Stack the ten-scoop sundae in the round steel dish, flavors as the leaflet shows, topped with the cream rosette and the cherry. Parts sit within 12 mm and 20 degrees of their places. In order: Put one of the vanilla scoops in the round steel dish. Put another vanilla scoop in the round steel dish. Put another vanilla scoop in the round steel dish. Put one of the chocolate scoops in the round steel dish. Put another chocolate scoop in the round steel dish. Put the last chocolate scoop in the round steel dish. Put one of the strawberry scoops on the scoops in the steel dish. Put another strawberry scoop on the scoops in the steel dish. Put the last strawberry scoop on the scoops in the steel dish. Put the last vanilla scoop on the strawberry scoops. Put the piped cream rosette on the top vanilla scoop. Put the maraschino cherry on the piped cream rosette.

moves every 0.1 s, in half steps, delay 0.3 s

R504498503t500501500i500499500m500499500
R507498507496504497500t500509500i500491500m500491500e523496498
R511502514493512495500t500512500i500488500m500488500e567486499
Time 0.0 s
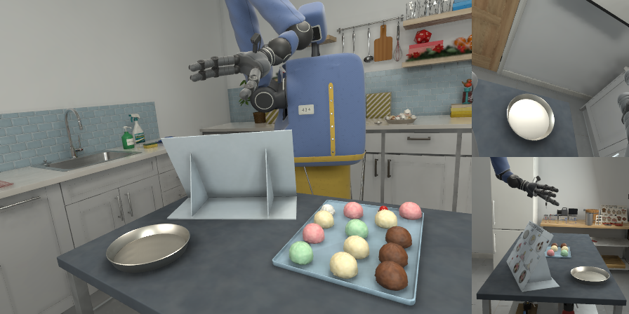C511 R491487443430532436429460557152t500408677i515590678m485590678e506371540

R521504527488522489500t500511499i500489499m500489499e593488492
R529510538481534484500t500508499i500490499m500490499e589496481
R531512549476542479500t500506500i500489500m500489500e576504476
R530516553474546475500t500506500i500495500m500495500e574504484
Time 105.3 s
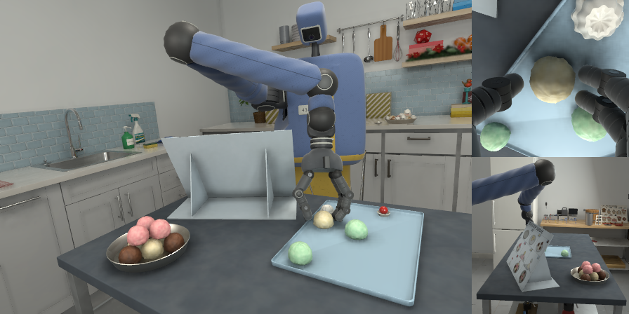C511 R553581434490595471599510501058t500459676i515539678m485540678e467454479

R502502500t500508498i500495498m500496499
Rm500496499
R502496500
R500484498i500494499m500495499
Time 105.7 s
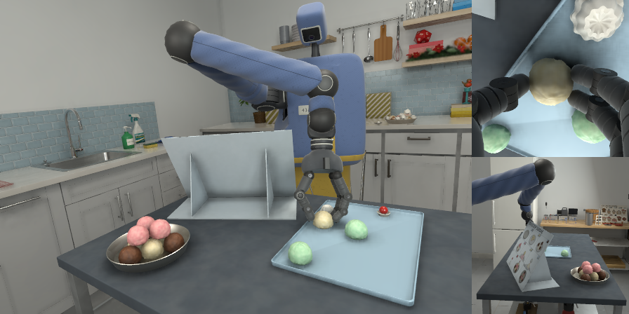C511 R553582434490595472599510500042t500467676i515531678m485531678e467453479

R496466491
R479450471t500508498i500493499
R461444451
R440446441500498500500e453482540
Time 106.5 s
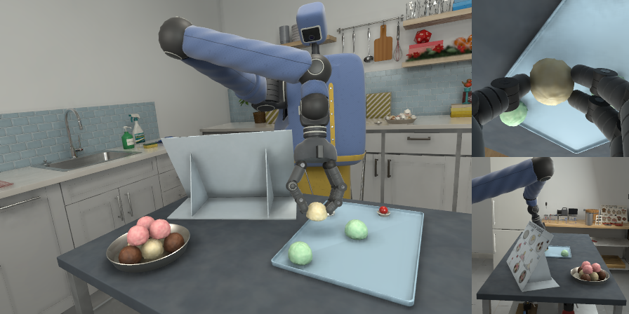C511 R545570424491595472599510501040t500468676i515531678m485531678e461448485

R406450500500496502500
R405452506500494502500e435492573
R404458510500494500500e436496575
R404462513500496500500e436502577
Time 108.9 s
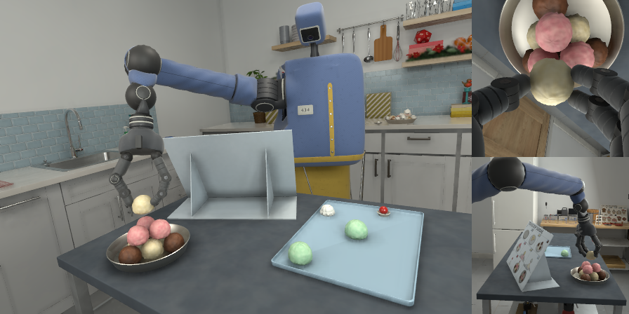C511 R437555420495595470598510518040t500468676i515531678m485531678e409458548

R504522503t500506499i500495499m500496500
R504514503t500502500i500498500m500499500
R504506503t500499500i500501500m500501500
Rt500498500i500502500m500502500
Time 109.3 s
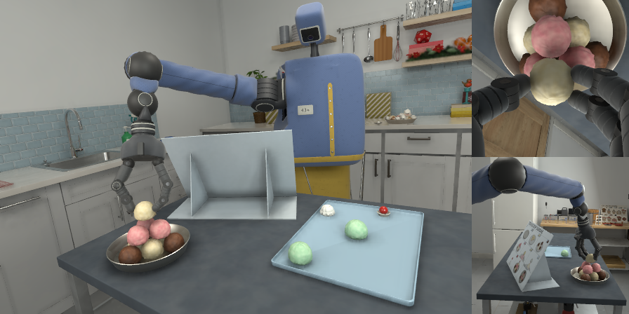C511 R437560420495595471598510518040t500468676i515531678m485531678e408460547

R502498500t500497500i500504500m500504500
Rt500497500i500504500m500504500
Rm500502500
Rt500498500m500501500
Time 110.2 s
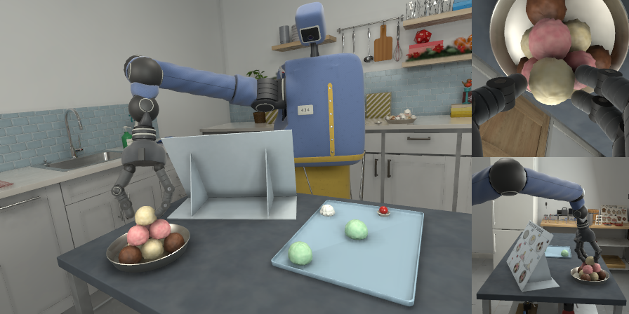C511 R437562420495595470598510518050t500463677i515536679m485535678e408461547

R561442502t500501500i500499500e515472485
R587452501504496501500t500504499i500496499m500497499e523470468
R606472501506492499500t500502500i500498500m500498500e528474452
R613488498508490500500t500503499i500497499m500497499e532476443
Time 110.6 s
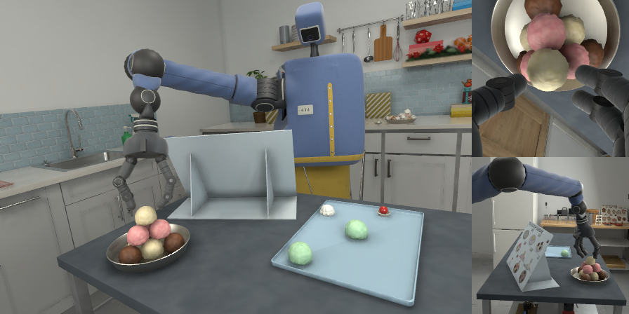C511 R440556420496595470598510518051t500463677i515536679m485536678e409457547

R613498498508490500500t500500501i500500499m500499500e535480438
R615504496508488500500i500501500e537484436
R613508496508488500500t500499500i500501500e542486431
R613512494508488500500e545490429
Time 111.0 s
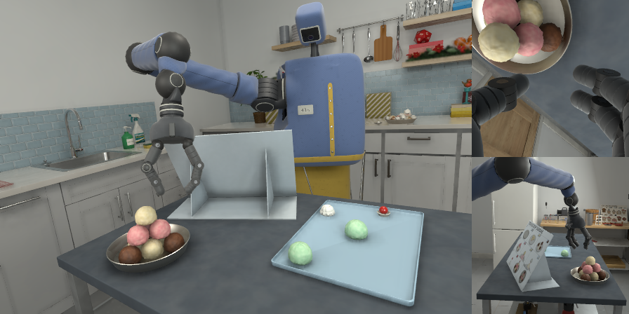C511 R461549420496596473597510523046t500465676i515533678m485534678e415450539

R614512492508488500500e549492426
R612514492510488500500e554494425
R612516492510486500500e556498423
R612518492510486500500e558500426
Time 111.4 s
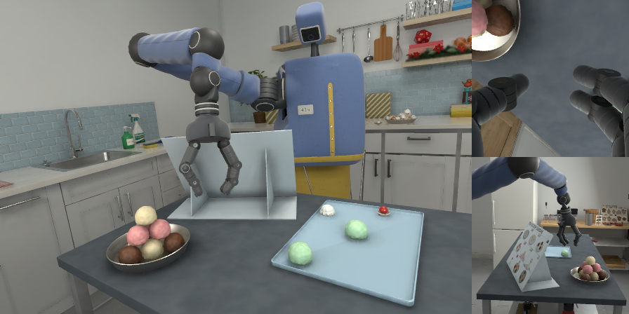C511 R484551420498598478595509531046t500465677i515534678m485533678e425446524

R611518494508486500500e561502429
R610522499508488500500e563506431
R611522506508488500500e562506435
R609522514508488500500e559510438
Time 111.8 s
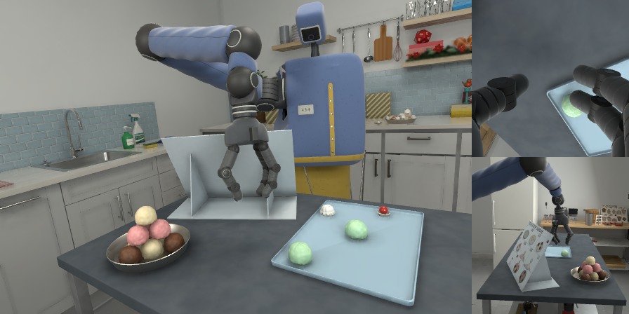C511 R508555418499599485591507541046t500465676i515534678m485533678e438444508

R607526525508488500500e556514444
R598528542508488500500e548514454
R590528559508488500500e538514465
R579528573509490498500e528516473
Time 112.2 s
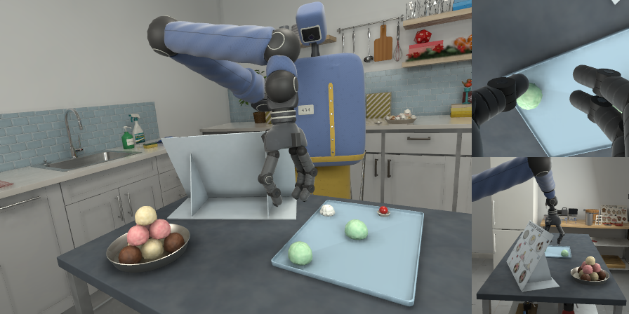C511 R531560419499600492587505549046t500465676i515534678m485533678e453444493

R569528583506490499500e521516478
R558528587504494499500e511516484
R548526587504496499500
R533524570
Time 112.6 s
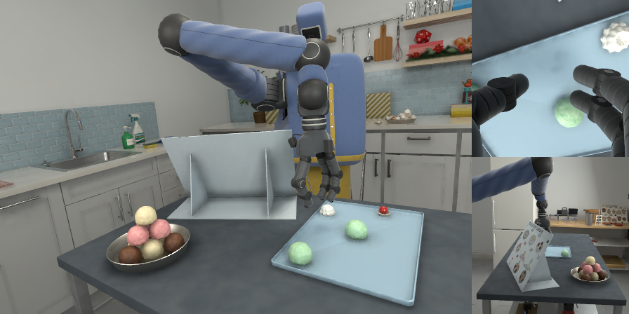C511 R550567431500600497583502556046t500465676i515534678m485533678e462446485

R521520547
R509510524
R504502509
hold
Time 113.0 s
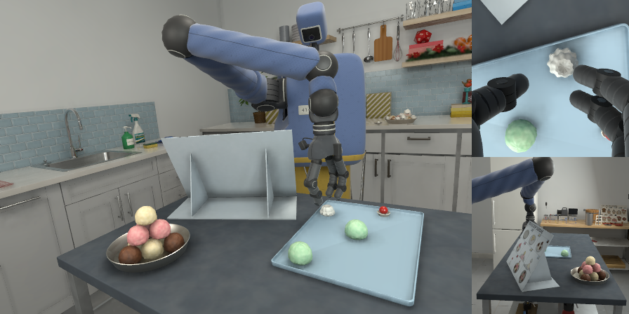C511 R560573448500600499581501559046t500465676i515534678m485533678e465449482

hold
hold
hold
hold
R502498500
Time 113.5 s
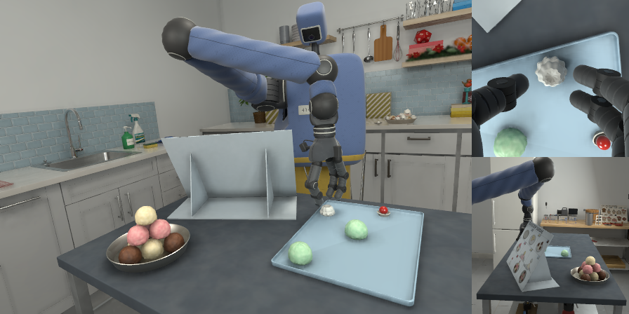C511 R561575451500600500581500559046t500465676i515534678m485533678e465450481

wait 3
R502516502
R502534502
R502538500
R502530500e502518492
R502520502
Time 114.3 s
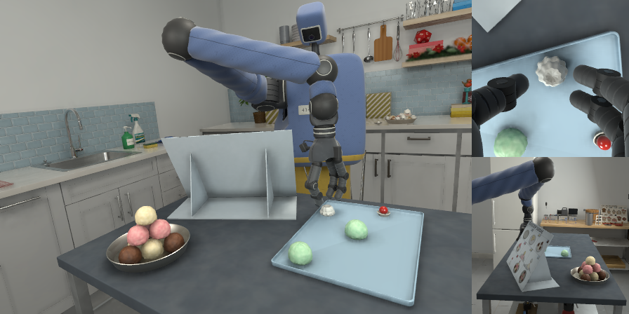C511 R561576451500600500581500559046t500465676i515534678m485533678e465451481

R502512502
R502504502
hold
hold
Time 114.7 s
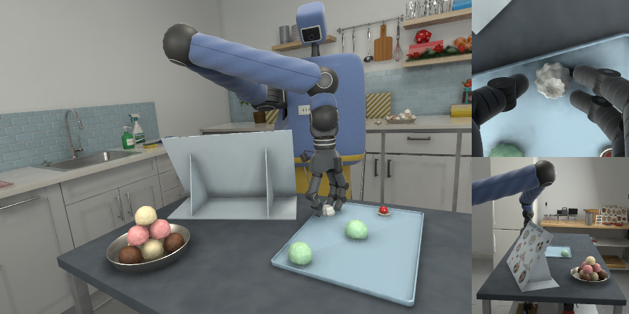C511 R561583450500600500581500559046t500465676i515534678m485533678e466455479

R504500503t500508500i500492500m500493500
R504502503t500511500i500489500m500489500
R502504502t500512500i500489500m500489500
Rt500501500i500501500m500501500
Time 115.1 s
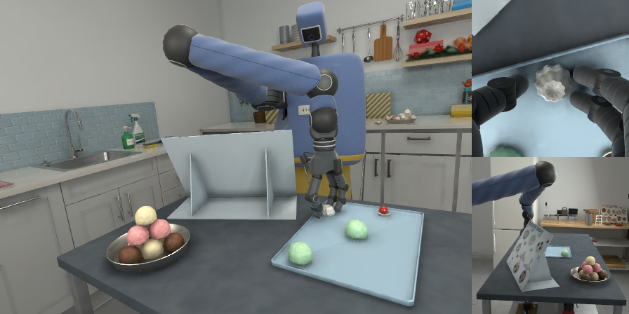C511 R560584450500600500581500559046t500465676i515533678m485533678e466456479

Rt500502499i500500499m500500499
Rt500505497i500498498m500497498
Rt500505498i500496499
R502500500t500506498i500496499m500495499
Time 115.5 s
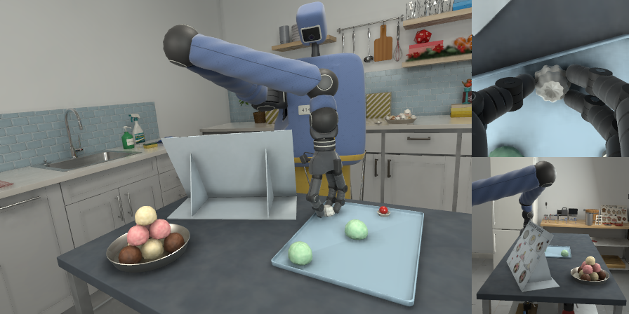C511 R560584451500600500581500559033t500472677i515527678m485527678e466456479

R501484494t500505499
R497466483
R491448462
R483438440
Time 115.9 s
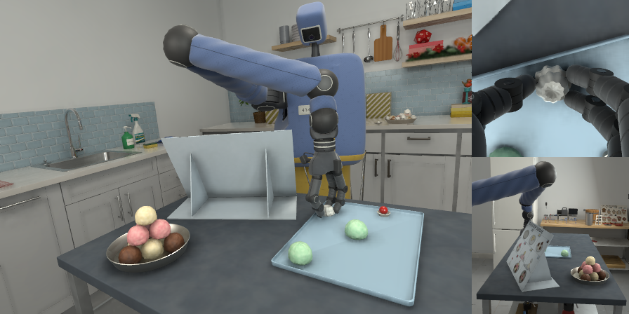C511 R560585450500600500581500559031t500473675i515526677m485527677e466456479

R477436422500504500500e504466513
R474440415500506502500
R470444413500510502500
R468448412500514500500
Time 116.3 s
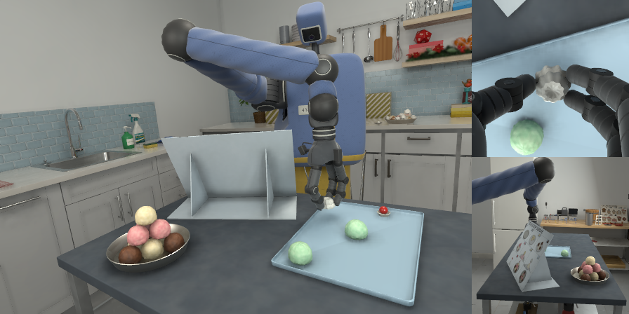C511 R558574440500600500581500559031t500473676i515526677m485526677e465451481

R465450411498514500500e516478501
R463452411498516502500e532452504
R460452413498516502500e536454501
R458452414498516502500e529476496
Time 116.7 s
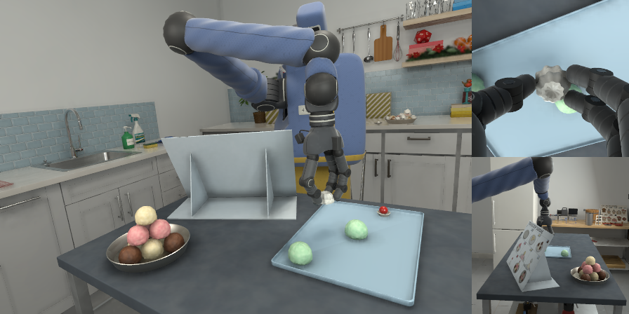C511 R551562421501600501585499552031t500473676i515526677m485526677e466446483

R452456415498518502500e522494490
R445460418498518502500e523500486
R438462422498518502500e521500488
R431464427498518502500
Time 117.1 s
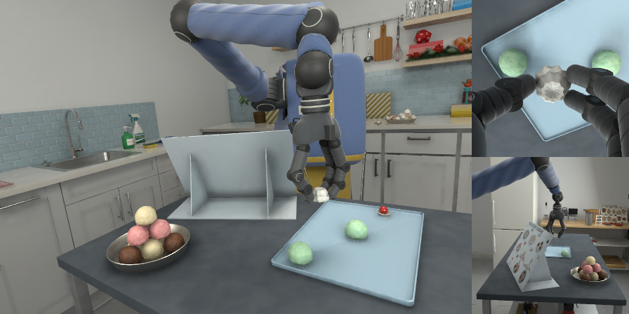C511 R542553402501600501591499542031t500473676i515526677m485526677e473437483

R423468438498518502500
R414474448500518502500
R406478461500518502500
R401484474498518502500
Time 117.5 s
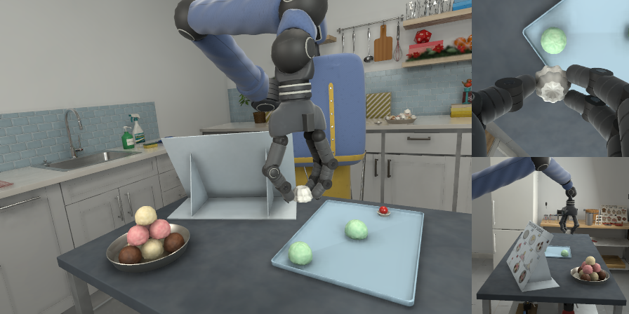C511 R527545385501600500596499529031t500473676i515526677m485526677e476437481

R396488492498520502500e471506513
R395492508500520502500
R398494521500518502500
R402500534500518502500
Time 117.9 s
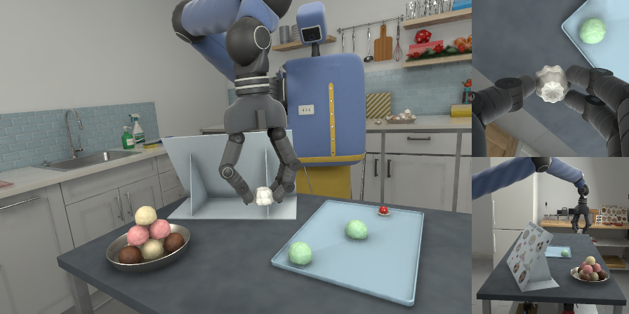C511 R510542378501600500598499517031t500473676i515526677m485526677e474438482

R404502544500518502500
R406502551500518502500e438506545
R411502558500518502500e437504549
R414502563500516502500e437506553
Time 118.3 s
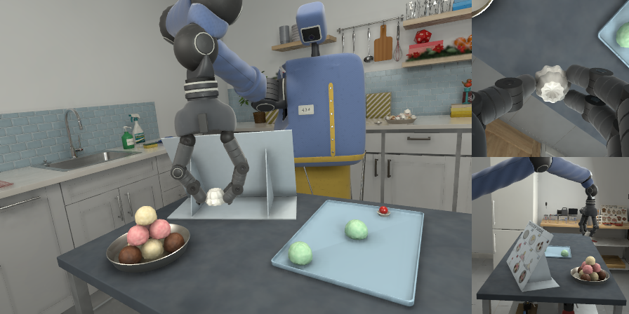C511 R484541382500600500600500502031t500473676i515526677m485526677e463439488

R415504567500516500500e436510555
R417506569502516500500
R420506572502514500500
R424504573500514500500
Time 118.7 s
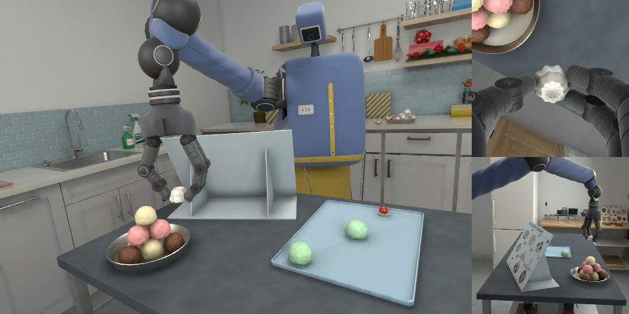C511 R464543394500600499599500489031t500473676i515526677m485526677e448439500

R427506571500512500500
R433508568502508500500e454512556
R450510555e467510542
R468508537e478510526
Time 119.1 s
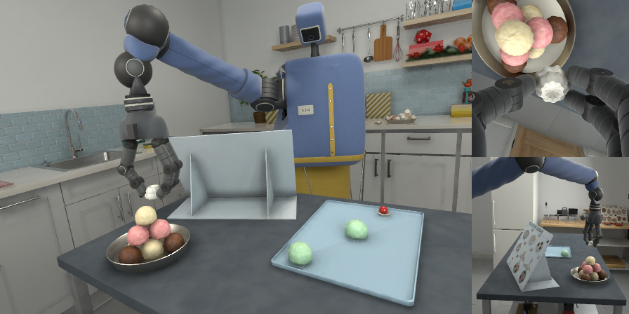C511 R447545409500600499598500478031t500473676i515526677m485526677e434441515

R486506520e490510510
hold
hold
hold
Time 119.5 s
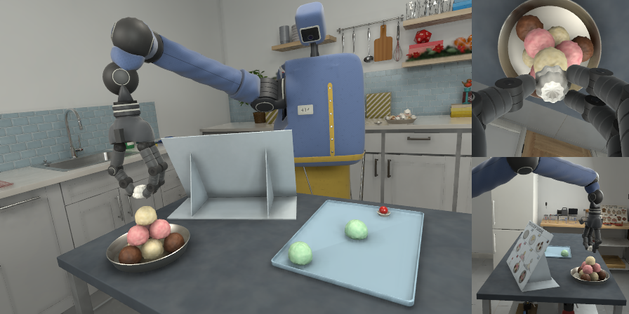C511 R437547419500600500597500476031t500473676i515526677m485526677e425443526

hold
hold
R504496503
hold
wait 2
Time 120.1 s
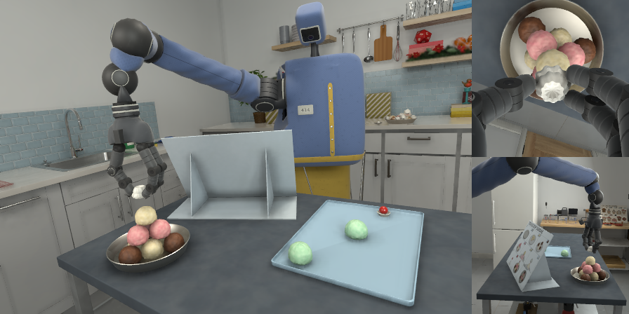C511 R436548419500600500597500476031t500473676i515526677m485526677e425443527

R504512501
R506528501
R506532501
R506524499t500504499i500497500m500497499
R504514501t500501500i500499500m500499500
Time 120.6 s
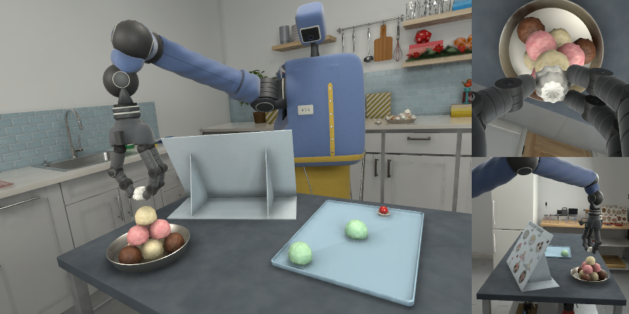C511 R437550419500600500597500476031t500473676i515526677m485526677e425443526

R504506503t500499500i500501500m500501500
R504500503t500498500i500502500m500502500
Rt500497500i500504500m500504500
Rt500497500
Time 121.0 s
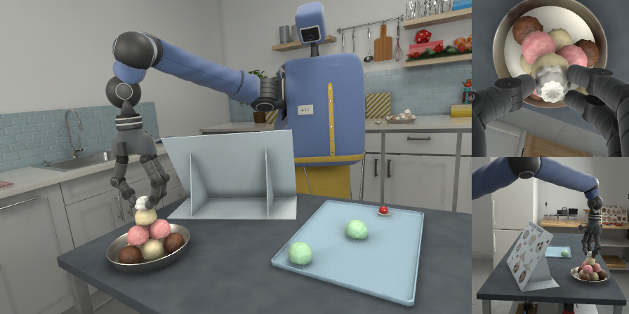C511 R437555419500600500597500476031t500472676i515526678m485527678e424447525

Rt500497500i500503500m500503500
Rt500497500i500503500m500502500
hold
R504494503
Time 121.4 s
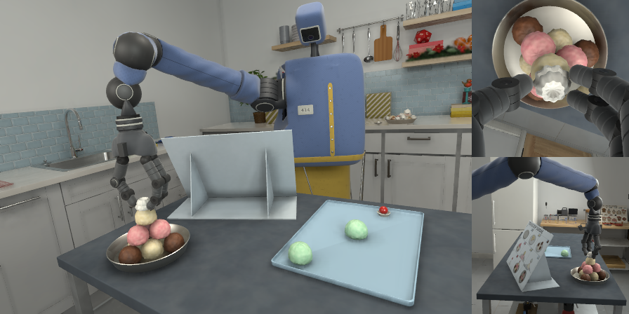C511 R437555419500600500597500476039t500469676i515530678m485531678e424447525

R506478501m500501500
R516460501
R543448500e515474495
R569446499t500503500i500497500m500497500e523470488
R592456498t500504500i500496500m500496500e524476480
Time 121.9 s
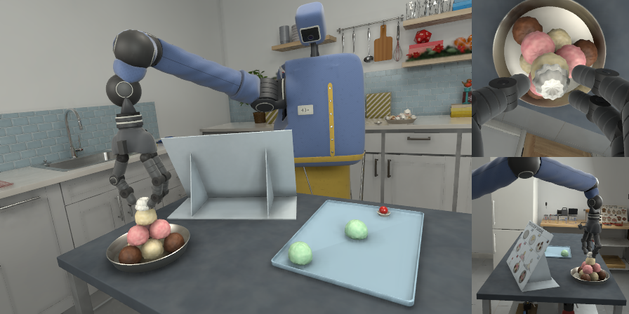C511 R438553419500600500597500476043t500467676i515532678m485532678e424446526

R607472497500496500500e534470474
R613484498t500500501i500500501m500500501e540462471
R614492500500494500500t500503500i500498500m500498500e537474469
R614498502500494498500t500502500i500498500e529490467
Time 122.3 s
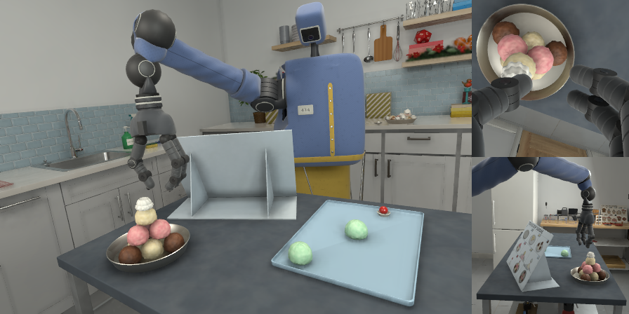C511 R453544419500600500597500476037t500469676i515529678m485529678e428440524

R612502502500494498500t500503499e527498465
R613502504500494498500t500501500e530500461
R613504506500494498500t500502500i500498500m500498500e530500461
R615506506500494498500t500505499i500496499m500496499e532502460
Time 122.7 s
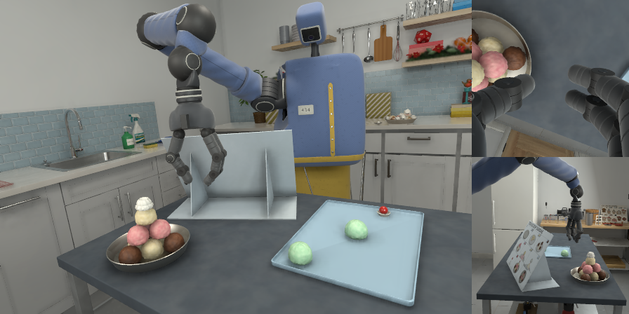C511 R474543419499600500598501480034t500471676i515528678m485528678e436433519

R613508508500494498500t500499500i500499500m500499500e535502458
R612508512500494498500i500501500e537504458
R611508514500494500500t500497501e537504458
R611512516500494500500e539506457
